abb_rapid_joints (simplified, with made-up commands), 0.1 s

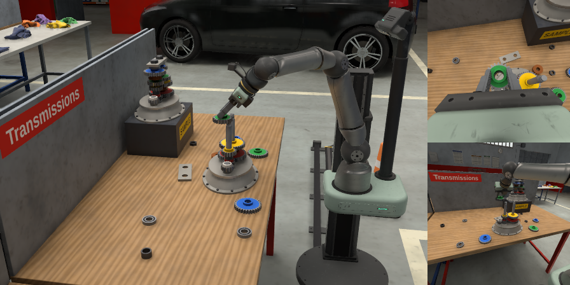R joints 88 14 48 80 -46 68 60, 327 -502 291, -5 -67 -74, -100 8 0, 34. Torso joints 318. Camera 1920 -252 863, -91 -16 -39, -17 99 -2
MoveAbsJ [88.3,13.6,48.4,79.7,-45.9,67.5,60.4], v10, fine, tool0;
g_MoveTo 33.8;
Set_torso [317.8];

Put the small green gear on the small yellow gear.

MoveAbsJ [95.5,6.8,48.2,85.3,-37.6,62.0,53.0], v300, fine, tool0;
g_MoveTo 23.6;
